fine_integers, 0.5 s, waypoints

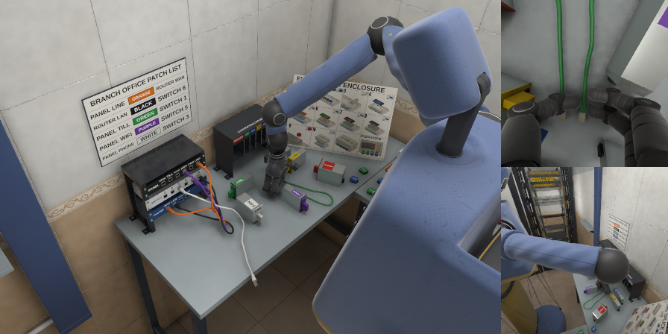R 679 -273 3, 3 -9 -100, -34 94 -10, 8, tips 0 -17 159, 15 14 160, -15 14 160. Base. Camera -125 637 1205, 54 -51 -67, -69 -73 1
67864,-27296,324,-5370,30787,-1513,833,0,-1676,15934,1517,1410,15972,-1517,1403,15976,0,0,0

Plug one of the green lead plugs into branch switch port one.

67839,-27300,232,-5370,30801,-1507,286,0,-1521,15866,1517,552,16052,-1517,1423,16026,5,0,0
